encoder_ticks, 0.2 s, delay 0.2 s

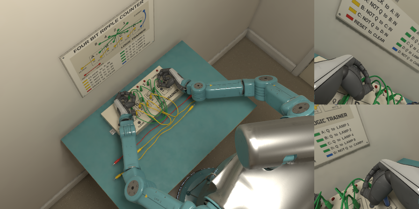R joints 44 28 -65 83 -20 -39 150, 628 -103 85, 57 68 -47, 77 -64 0, 0, tips 18 38 106, 19 53 107, 7 45 63. L joints 53 17 -68 52 52 0 87, 665 34 82, 28 -91 -30, -93 -34 14, 0, tips 18 -38 106, 19 -53 108, 7 -44 66. Torso joints 340. Base. Camera 151 345 1387, 27 -26 -93, -69 -73 0
2544,2371,1310,2993,1816,1604,3753,0,18,38,106,19,53,107,7,45,63,2655,2242,1272,2644,2639,2047,3040,0,18,-38,106,19,-53,108,7,-44,66,340,0,0,2048

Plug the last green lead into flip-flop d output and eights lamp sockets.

2537,2369,1313,2982,1808,1615,3758,0,18,42,103,20,48,105,7,45,63,2664,2241,1242,2627,2651,2066,3051,1,18,-41,105,20,-50,106,7,-45,66,340,0,0,2048
